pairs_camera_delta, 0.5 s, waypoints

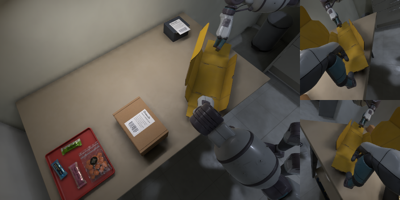R 406 -322 981, 4 44 90, -42 82 -38, 29, tips 24 23 135, 25 91 135, 9 54 93. L 242 72 787, 4 47 88, -26 86 -44, 29, tips 24 -23 134, 25 -91 135, 9 -54 93. Base. Camera 776, -4 -45 -89

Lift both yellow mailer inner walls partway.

R: position x=-18 y=+29 z=-49 rotation rx=+14.1 ry=+4.3 rz=-3.2 grip=-8 thumb thumb_x=+0 thumb_y=+8 thumb_z=-4 index index_x=+0 index_y=+1 index_z=+0 middle middle_x=+0 middle_y=+0 middle_z=+0 | L: position x=+17 y=-59 z=-7 rotation rx=-14.0 ry=-4.1 rz=+3.3 grip=-8 thumb thumb_x=+0 thumb_y=-8 thumb_z=-4 index index_x=+0 index_y=+0 index_z=+0 middle middle_x=+0 middle_y=+0 middle_z=+0
